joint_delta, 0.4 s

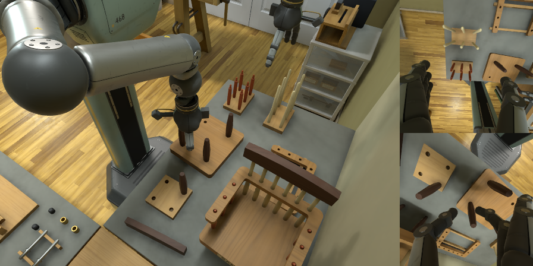R joints 106 33 -116 126 -68 1 52, 408 -135 172, 0 1 -100, -61 79 1, 33, tips 0 -26 145, 23 95 135, 0 24 147, -23 94 136. L joints 130 37 -126 109 -71 26 -114, 513 227 317, 0 0 -100, 0 -100 0, 126, tips 0 76 145, 23 -74 147, 0 -74 147, -23 -74 147. Torso joints 812. Base. Camera 694 -522 823, -33 52 -79, 84 54 0

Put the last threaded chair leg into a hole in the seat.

R536609426459520505076501t500499500i500505496m500500500r500505496 L501500500500499501499500 T499 B500500500
